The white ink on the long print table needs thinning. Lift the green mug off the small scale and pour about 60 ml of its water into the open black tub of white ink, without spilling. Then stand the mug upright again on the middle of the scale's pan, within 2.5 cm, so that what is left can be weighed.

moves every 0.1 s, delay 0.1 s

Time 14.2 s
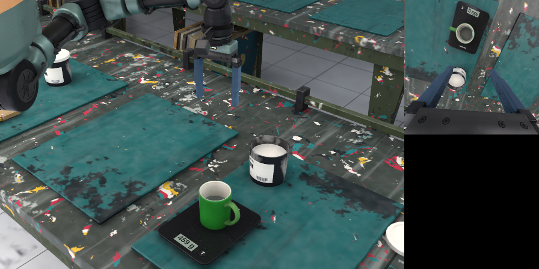C532 R509626490500600500412500548080e436577506

hold
R500501499500499500500
R501503497500497500500
R502508495500494500500
R503512492499490500500
R503516488499485500500
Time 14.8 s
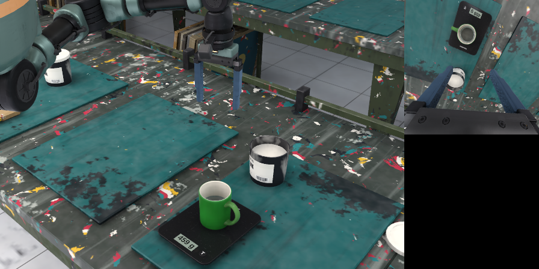C532 R509630488500600500408500540080e437578506

R504519486499482500500
R504521484498481499500
R504522484498481499500
R505522485499481500500
R505521484499481500500
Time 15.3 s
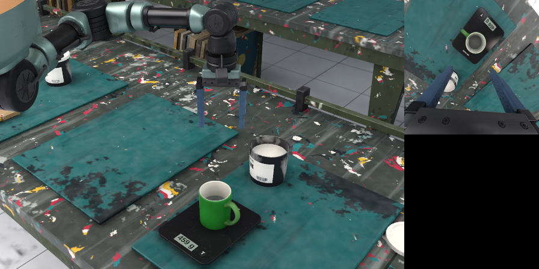C532 R512641480501600498400501505080e440583506

R505521484498481500500
R505521485498480499500
R504521485499480499500
R504521484499481500500
R505521484498481500500
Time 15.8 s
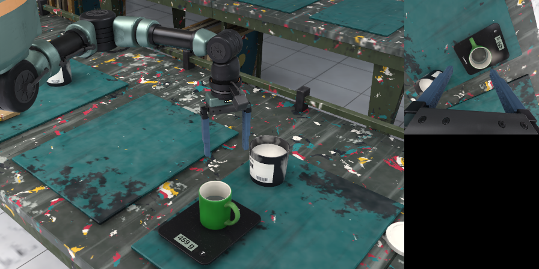C532 R514653471503600496405501468080e443589504

R505522484498481499500
R505522484498481499500
R505521485499480500500
R504519487499482500500e506515495
R504516488499485500500
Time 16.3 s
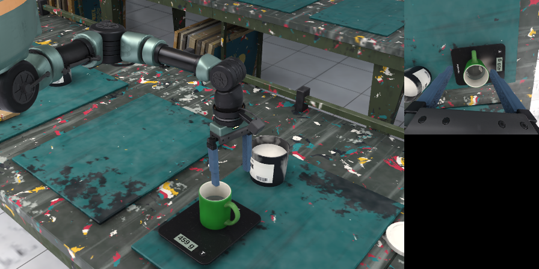C532 R517665463505600494423500437080e447597502

R503512491499489500500
R502508494499493500500
R501504497500496499500
hold
R500500500500500500500
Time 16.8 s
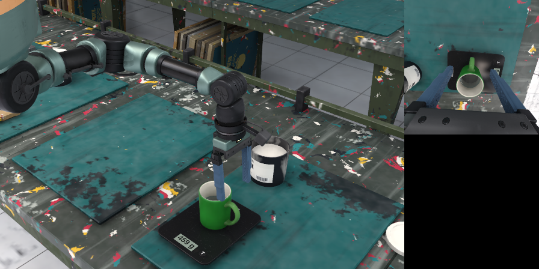C532 R518668460507600494431500427080e448599501

hold
R500500500500500500462
R500501500500500501500
R501504498501500502500
R501512497503500502500
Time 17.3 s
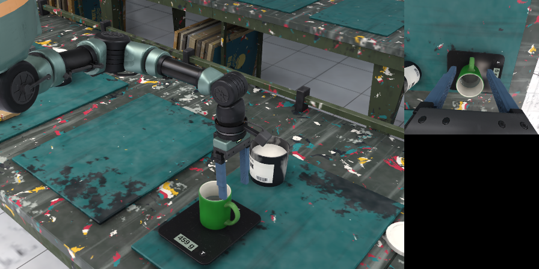C532 R518669459505600495431500427051e450599500

R501523497503500503500
R501532498502500503500
R501539499502500502500
R500540500502500501500
R500535500
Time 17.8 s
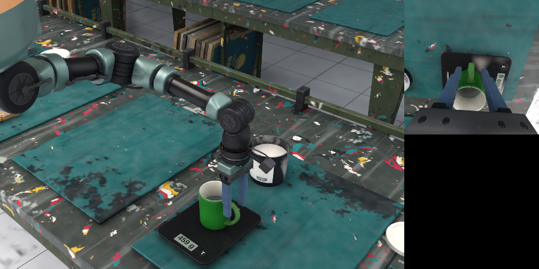C532 R518687459500600499431500427042e454606495

R500525500501500500500
R499515500
R500507500500500500500
hold
hold
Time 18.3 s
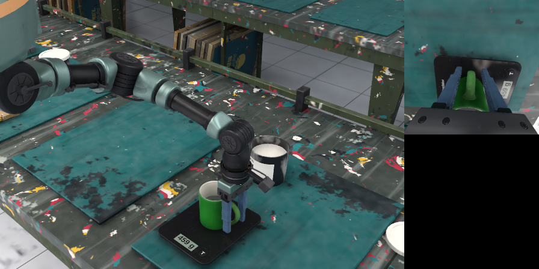C532 R518695459500600500431500428042e455610493

R500500500500500500460
R500500501500500500460
R500501500500500500460
hold
R500500500
hold
R500500500500500500469
R500500500
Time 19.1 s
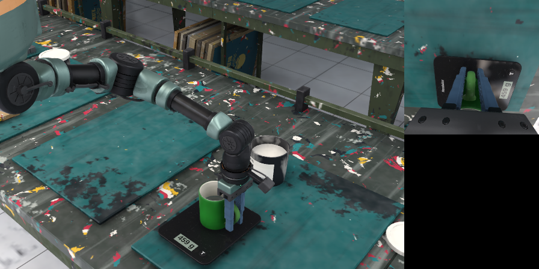C532 R518695459500600500431500428014e455610493

hold
hold
hold
hold
R500497500
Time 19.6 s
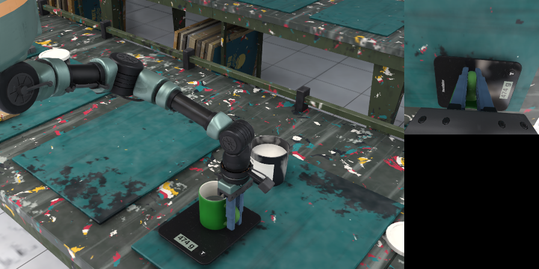C532 R518695459500600500431500428014e455610493

R500492500
R500485501
R499480500
R500478500
R500480500
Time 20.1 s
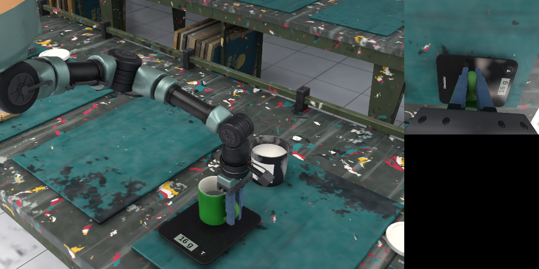C532 R518689459501600499431500428014e454606495

R500486500
R500491500
hold
R500498500501500501500
hold
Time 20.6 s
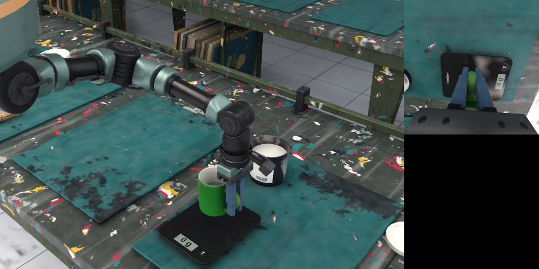C532 R518684459501600499431500428014e454604496

hold
R503496503501501501500
R507493508501503501500
R514489514501505500500
R521486520501507499500
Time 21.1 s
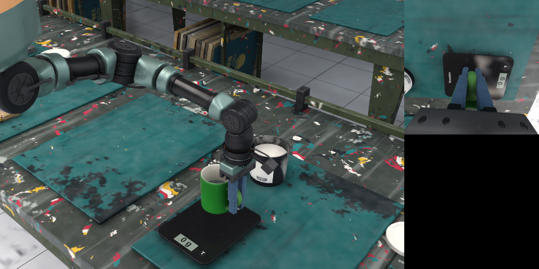C532 R521682461500600500429500430014e456603495

R529483526501509497500
R535480529502511494500
R538477529502511490500
R537476528502510487500
R535475528502510485500
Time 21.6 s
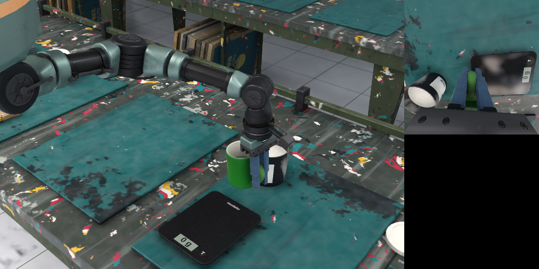C532 R539672475512599500418510444014e458598494

R533476527501509484500
R532479526500509484500
R532483526500509485500
R531488526499509485500
R529492525499509485500
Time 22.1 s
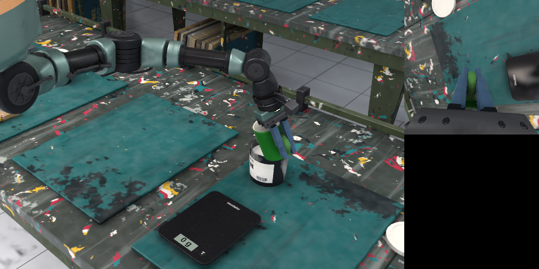C532 R557662490540591495416535459014e456599496

R524496523499507487500
R520498519499505489500
R514500513499504492500
R508501507500503496500
R503500503501501498500
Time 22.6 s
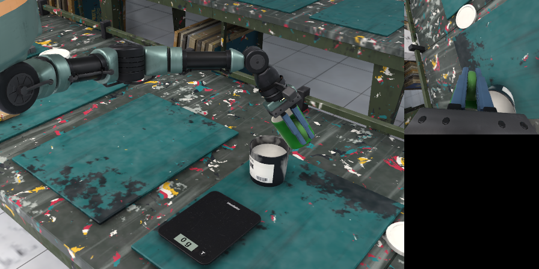C532 R568661500557581486420550468014e458604493

hold
hold
hold
hold
hold
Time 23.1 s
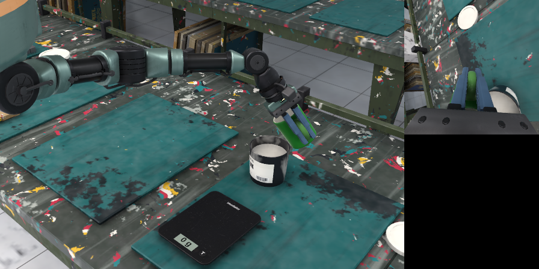C532 R568661500558580486420551468014e458604493

hold
hold
hold
hold
R500499500501500499500
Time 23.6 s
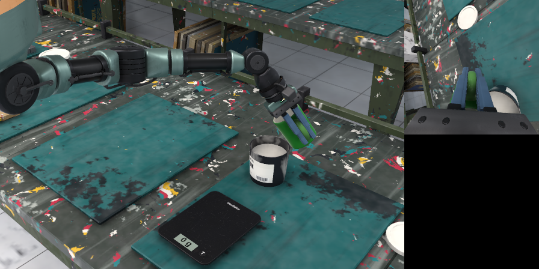C532 R568661500558580486420551468014e458604493

R500500500500500497500
R500501501499500494500
R500502501498500489500
R500501500497500485500
R499500500497500484500
